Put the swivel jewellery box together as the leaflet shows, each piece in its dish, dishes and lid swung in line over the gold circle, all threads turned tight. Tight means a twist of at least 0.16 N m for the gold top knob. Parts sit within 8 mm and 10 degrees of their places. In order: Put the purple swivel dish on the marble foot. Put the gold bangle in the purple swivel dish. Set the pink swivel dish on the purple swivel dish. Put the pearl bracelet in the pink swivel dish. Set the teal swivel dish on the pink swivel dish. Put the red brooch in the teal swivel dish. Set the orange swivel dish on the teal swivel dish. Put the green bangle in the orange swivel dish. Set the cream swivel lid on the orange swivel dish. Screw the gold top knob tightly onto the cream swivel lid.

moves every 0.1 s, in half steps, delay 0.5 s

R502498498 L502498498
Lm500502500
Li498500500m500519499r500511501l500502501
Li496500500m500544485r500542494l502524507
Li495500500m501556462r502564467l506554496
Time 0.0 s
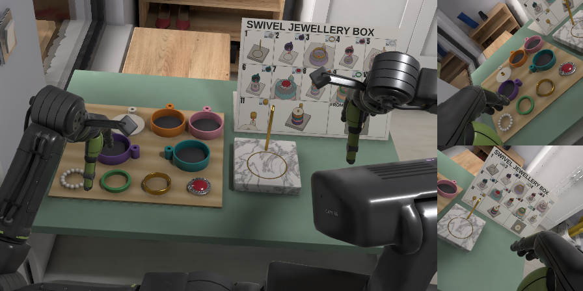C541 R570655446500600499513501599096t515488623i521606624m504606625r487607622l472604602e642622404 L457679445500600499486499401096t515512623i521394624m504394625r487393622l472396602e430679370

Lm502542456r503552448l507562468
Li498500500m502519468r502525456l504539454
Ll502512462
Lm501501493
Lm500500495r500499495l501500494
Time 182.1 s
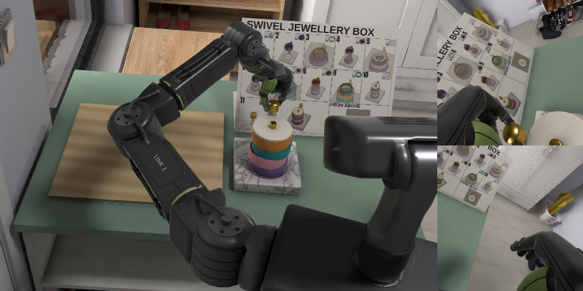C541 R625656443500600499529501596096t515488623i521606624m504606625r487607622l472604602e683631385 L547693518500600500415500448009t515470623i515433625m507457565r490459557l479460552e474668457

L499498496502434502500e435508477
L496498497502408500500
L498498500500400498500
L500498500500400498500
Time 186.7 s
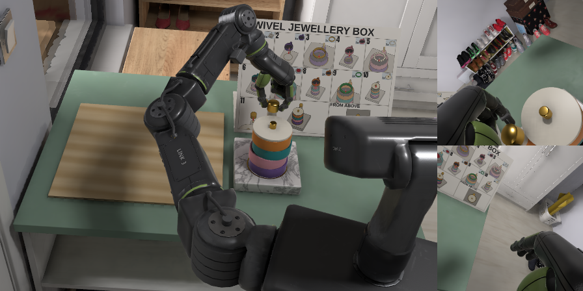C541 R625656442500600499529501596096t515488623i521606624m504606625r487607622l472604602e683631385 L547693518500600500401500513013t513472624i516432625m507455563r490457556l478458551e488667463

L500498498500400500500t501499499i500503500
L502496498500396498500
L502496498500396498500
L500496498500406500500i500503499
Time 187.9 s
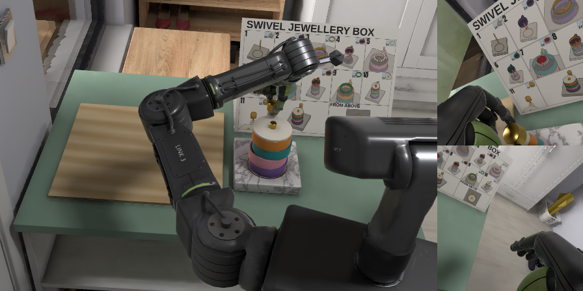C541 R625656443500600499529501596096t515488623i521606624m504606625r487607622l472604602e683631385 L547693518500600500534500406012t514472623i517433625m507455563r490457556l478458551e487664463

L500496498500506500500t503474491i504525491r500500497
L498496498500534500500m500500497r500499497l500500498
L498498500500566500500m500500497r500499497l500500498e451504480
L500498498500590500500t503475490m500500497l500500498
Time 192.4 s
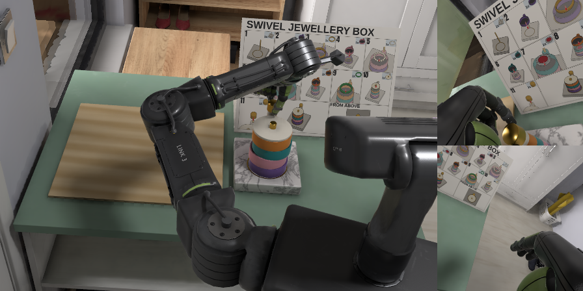C541 R625656443500600499529501596096t515488623i521606624m504606625r487607622l472604602e683631385 L547693518500600500535500406011t511471624i519434625m507456564r490458557l478459551e488664463

L498496498500564500500t501476491m500500497r500500497l500499498
L498496498500588500500t501478492i502522492m500500497r500499497l500500498
L496496497500602500500t501476491i504525491m500500497r500499497l500500498
L498496498500606500500t500476491m500499498l500499498
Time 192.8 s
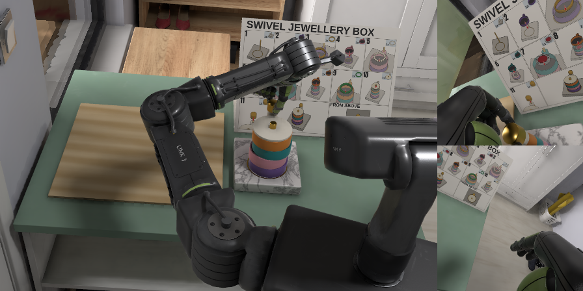C541 R625656442500600499529501596096t515488623i521606624m504606625r487607622l472604602e683632385 L547693518500600500535500406009t514469623i516434625m507457569r490459562l479460556e488664463

L498496498500602500500i503525490r499499498
L498496498500602498500m500499499r499499499
L498496498500600498500
L498496498500602500500
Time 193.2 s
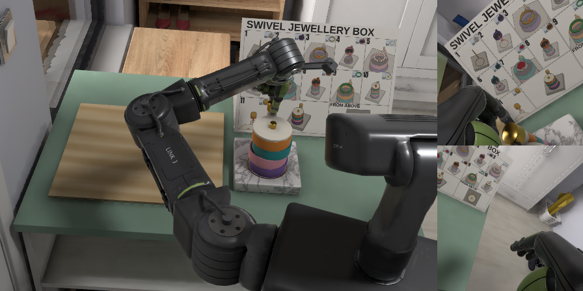C541 R625656443500600499529501596096t515488623i521606624m504606625r487607622l472604602e683631385 L547693518499600500493500400008t514469624i515434625m507457566r490459558l479459553e479665460

L498496498500604500500
L500496498500598500500
L501496496500588500500
L501496496498564500500t500488496i502514496
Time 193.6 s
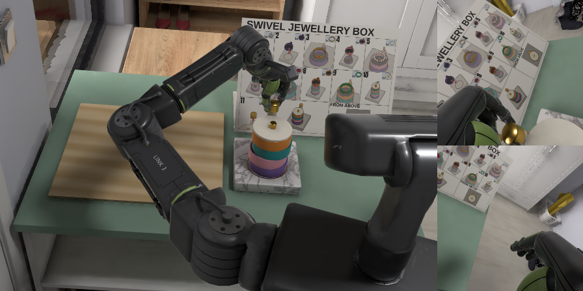C541 R625656443500600499529501596096t515488623i521606624m504606625r487607622l472604602e683631385 L547693517499600500425499434008t512468623i516434625m507456564r490458556l478458551e473668457

L501496494500528500500t501500500i500500501
Lt501502500i500498500
L499496496500500500500i500497500
hold
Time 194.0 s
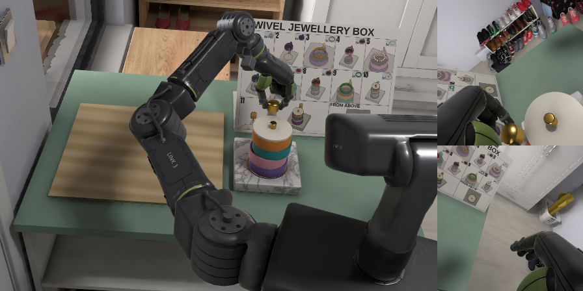C541 R625656443500600499529501596096t515488623i521606624m504606625r487607622l472604602e683631385 L547693518499600500400499503009t512469623i515434625m507456563r490458556l478458551e485669463

hold
L500498498500482500500i500502500e478500496
L500498498500452500500
L498498498500426500500
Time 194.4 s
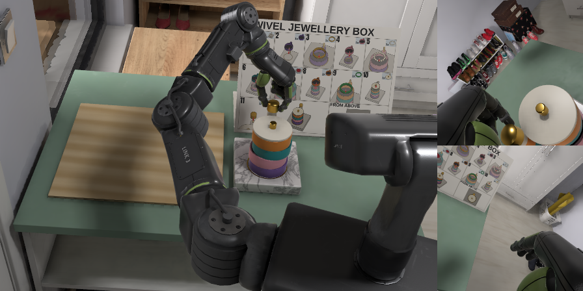C541 R625656443500600499529501596096t515488623i521606624m504606625r487607622l472604602e683631385 L547693518500600500405500531012t511471624i515433625m507456563r490458556l478458551e494667465

L498496498500406500500i500502500
L500496500502400500500t501498500e431500466
L500498500502402498500t500499500i500503499
L500498498500404498500i500503499
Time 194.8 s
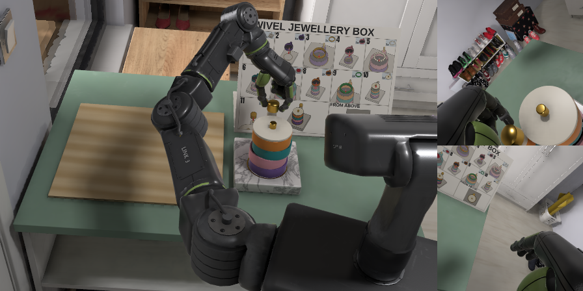C541 R625656443500600499529501596096t515488623i521606624m504606625r487607622l472604602e683631385 L547693518500600500404500526013t512472624i515431625m507456563r490458556l478458551e492667465

L500498498500402498500i500504499
L498498500500400498500
L498498498500398500500
L498496498500394500500i500504499
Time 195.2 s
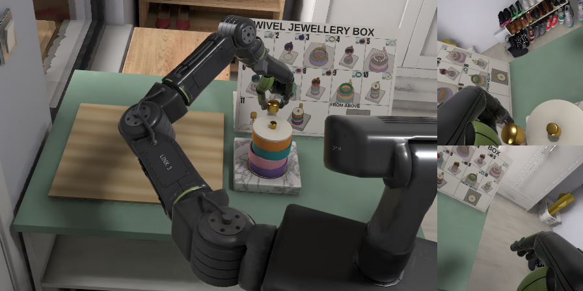C541 R625656442500600499529501596096t515488623i521606624m504606625r487607622l472604602e683631385 L547693517499600500407499462012t512471623i515431625m507456563r490458556l478458551e477669459

L500496498500402500500i500505499
L500496498500420500500
L503496496500452500500t501500500
L503498496500482500500i500503500
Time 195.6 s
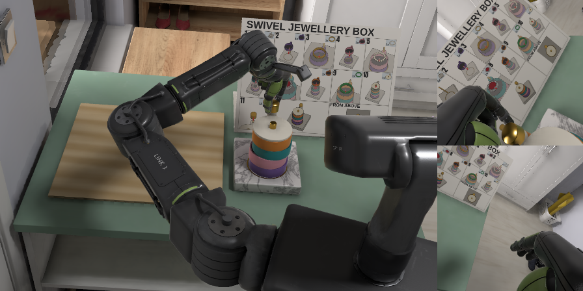C541 R625656443500600499529501596096t515488623i521606624m504606625r487607622l472604602e683631385 L547693517500600499457500410012t512471624i515432625m507456563r490458556l478458551e474666457

hold
Lt505498500i501502500m499501511r500502510l501503508
Lt504491498i501508498m500501509r500502508l501502507
L500498498500504500500t504487497i502511497m500500503r500500503l500501502
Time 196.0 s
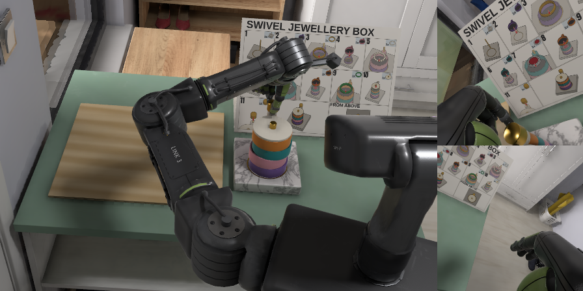C541 R625656443500600499529501596096t515488623i521606624m504606625r487607622l472604602e683631385 L547693518500600500527500404011t511472624i515434624m507456563r490458556l478458551e485664463

L500498498500530500500t502488497m500500497r500500497l500500498
L500498498500560500500i502511497r500500497l501500498e453500481
L500498498500586500500t501489497m500500497r500499497l501499498
L500498498500602500500m500500497r500499497l501499498
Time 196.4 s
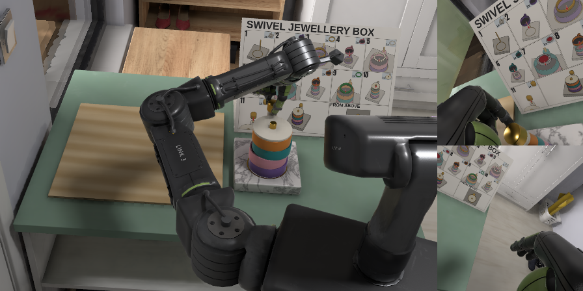C541 R625656442500600499529501596096t515488623i521606624m504606625r487607622l472604602e683631385 L547693518500600500535500406012t512472624i515434625m507456565r490458558l479459553e488664463

L503498496500604500500t501488497i502513496m500500497
L503498496500602500500t501485496i502517495m500499498r500499497l500500498
L503498496500600500500t501482495i503520494m500499498
L501498494500598500500t502480493i504523492l500499498
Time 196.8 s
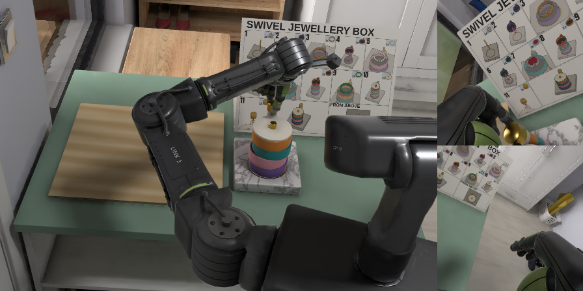C541 R625656443500600499529501596096t515488623i521606624m504606625r487607622l472604602e683631385 L547693518500600500513500401010t514471624i515434625m506457568r490460561l479460555e482664461

L501498494500600500500t503477492i505526490m500499499r500499499l500499499
L501498494498604500500t504476491i505527489m500499499
L502498492498600500500
L502498490500590500500t507477492e580480531
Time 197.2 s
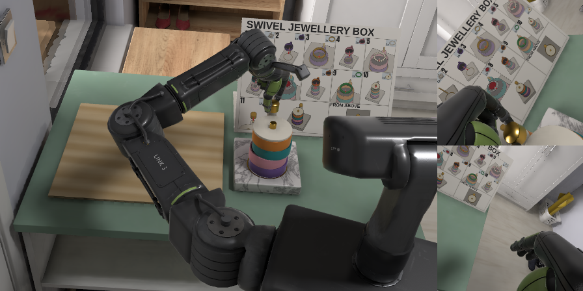C541 R625656443500600499529501596096t515488623i521606624m504606625r487607622l472604602e683632385 L547693518499600499440499420009t513470623i515434625m506457565r490459558l479459553e473667457

L498496489500566502500t507488497i495516494
L498496489500534502500t503499500i496499500
L499496496500494500500t502501500i499496501
Lt502500500i500497501
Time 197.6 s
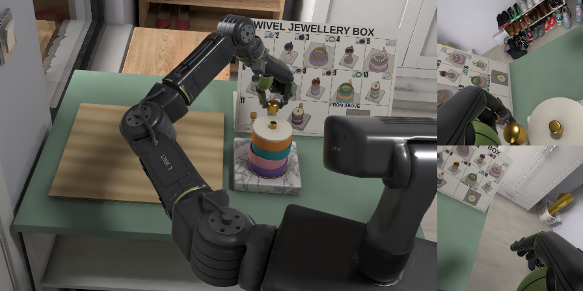C541 R625656443500600499529501596096t515488623i521606624m504606625r487607622l472604602e683631385 L547693518500600500401500484008t509468623i520434625m507455563r490457556l478458551e481669461

hold
Li499500500
hold
Lt501500500i500499500
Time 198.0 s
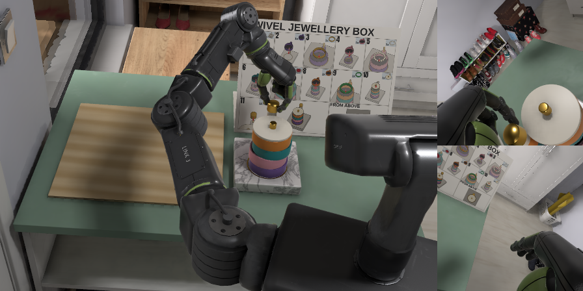C541 R626656443500600499529501596096t515488623i521606624m504606625r487607622l472604602e683631385 L548693518501600501405501531009t507469623i521436625m506455563r490457556l478458551e493666465

hold
Lt501499500
L499498494500500502500t501499499i499503499
L500498492499498504500t502499499
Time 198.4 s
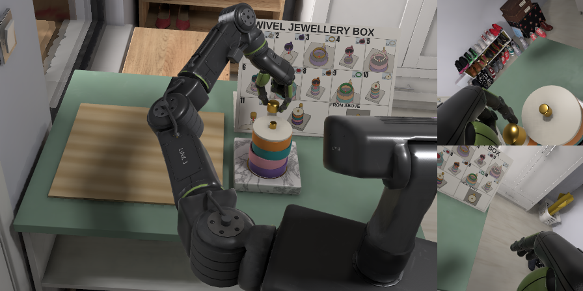C541 R625656442500600499529501596096t515488623i521606624m504606625r487607622l472604602e683631385 L547693518502600501403501525011t508470623i522433626m506455563r490457556l478458551e492667465

L501498494500476502500
L501496496500450500500t502498500
L499496496500438498500
L499496496500440498500t501497500
L500498498500462498500i500502500e468498486
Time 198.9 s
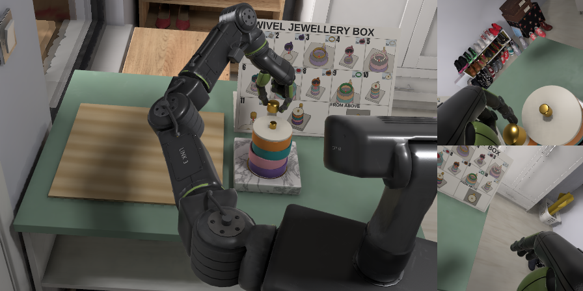C541 R625656443500600499529501596096t515488623i521606624m504606625r487607622l472604602e683631385 L547693518501600500403501525012t508471623i521432626m506455563r490457556l478458551e492667465

L502498500500486500500
Li500503500
Lt501497500
Lt507497500i497503499m500502511r500503510l501503508
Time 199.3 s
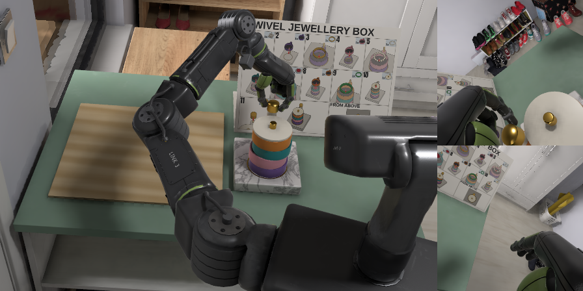C541 R625656443500600499529501596096t515488623i521606624m504606625r487607622l472604602e683631385 L547693517499600500400499494012t509472623i521434625m506455563r490457556l478458551e483669462

L498496502t507485497i496512496m500502509r500502508l501502507
L497492504t507473490i498524490m500500505r500501504l500501503
L498492502t503478493i500520493m500500497r500500497l500500498
Lt501478492i502521492m500500497r500500497l501500498
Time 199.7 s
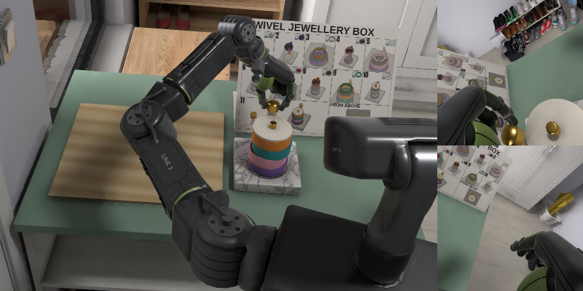C541 R625656442500600499529501596096t515488623i521606624m504606625r487607622l472604602e683631385 L547693517499600500403499477012t509471623i521434625m506455563r490457556l478458551e479669460

Lt502475490i504524490m500500497r500500497l501499498
Lt502472488i504528488m500500497r500500497l501499498
Lt503469487i505531486m500500497
Lt503467485i505532484m500500497r500499497l500500498
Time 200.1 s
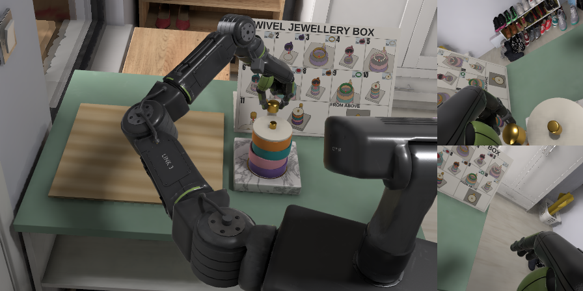C541 R625656443500600499529501596096t515488623i521606624m504606625r487607622l472604602e683631385 L547693518499600499403499477009t513470624i517434625m507457571r490459563l479461557e480669460

L500498498500500500500t502467485m500499498
Lm500499498l500499498
hold
Lt502468486i505532485m500499499r499499499l500499499
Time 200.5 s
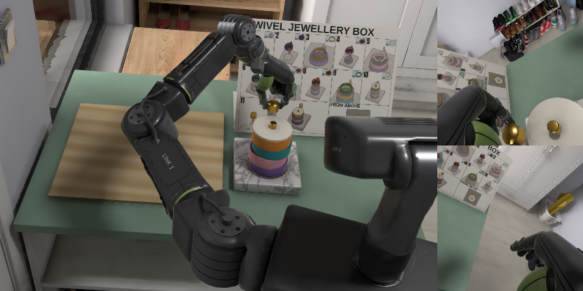C541 R625656442500600499529501596096t515488623i521606624m504606625r487607622l472604602e683631385 L547693518499600499403499477008t512469623i516435625m507457566r490460559l479460554e480669460

L500498498
hold
Lt501468485r500499500
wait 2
L500498498500500500500
Lt500468486
hold
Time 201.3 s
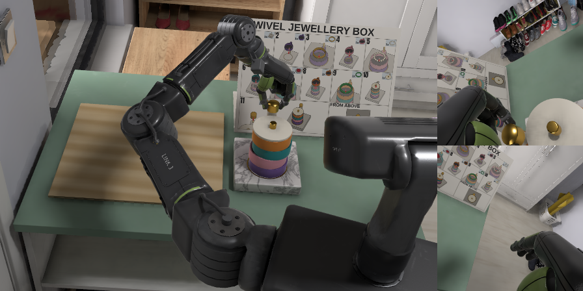C541 R625656443500600499529501596096t515488623i521606624m504606625r487607622l472604602e683631385 L547693518500600499403500476009t511469623i517435624m507455563r490458556l478459551e479669460

hold
Lt499480493i502520493
Lt500497499i500504499
Lt501502500i500498500
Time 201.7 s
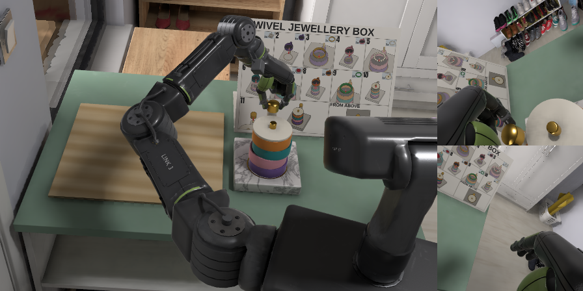C541 R625656443500600499529501596096t515488623i521606624m504606625r487607622l472604602e683631385 L547693518500600499403500476009t510469623i517435624m507455563r490457556l478459551e479669460

hold
L500496500
L499492504
L499490506502500500500
L499492504t505499501i498499501m500502511r500502510l501502508
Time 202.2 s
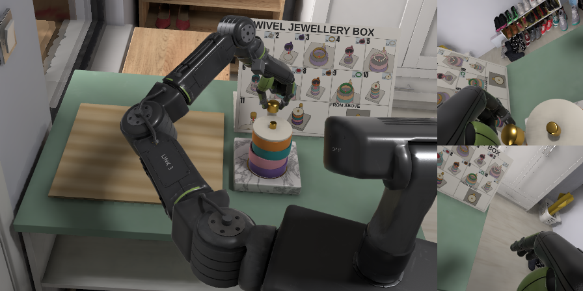C541 R625656442500600499529501596096t515488623i521606624m504606625r487607622l472604602e683631385 L548693517500600499403500476010t509470623i516435625m507455563r490457556l478459551e479669460

Lt505494500i499504500m500502510r500502508l501502507
Lt505493499i500506499m500500504r500501503l500501503
Lt503491498i501508498m500500497r500500497l500500498
Lm500500497r500500497
